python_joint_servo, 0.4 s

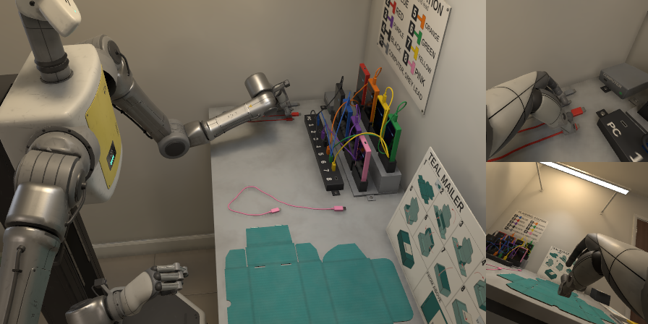R joints -15 68 -69 120 -112 -75 145, 275 -237 100, 84 31 -44, 47 -2 88, 9, tips 17 33 122, 18 68 124, 7 47 81, -11 44 71. L joints 18 12 15 87 -22 -72 85, 650 532 28, 50 -5 -87, -9 -100 0, 9, tips 17 -33 122, 18 -69 124, 7 -47 80, -11 -43 71. Torso joints 804. Base. Camera 399 -912 1025, 3 76 -65, 100 -8 -4
right.servo_j([-0.263, 1.195, -1.211, 2.095, -1.947, -1.307, 2.539])
right.gripper.move(0.009)
right.move_thumb(0.017, 0.033, 0.122)
right.move_index(0.018, 0.068, 0.124)
right.move_middle(0.007, 0.047, 0.081)
right.move_ring(-0.011, 0.044, 0.071)
left.servo_j([0.319, 0.209, 0.266, 1.526, -0.383, -1.253, 1.479])
left.gripper.move(0.009)
left.move_thumb(0.017, -0.033, 0.122)
left.move_index(0.018, -0.069, 0.124)
left.move_middle(0.007, -0.047, 0.080)
left.move_ring(-0.011, -0.043, 0.071)
torso.move(0.804)
base.move(0.000, 0.000, 0.000)

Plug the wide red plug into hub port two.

right.servo_j([-0.262, 1.195, -1.211, 2.095, -1.946, -1.307, 2.539])
left.servo_j([0.334, 0.217, 0.261, 1.479, -0.372, -1.216, 1.477])
left.move_thumb(0.016, -0.033, 0.122)
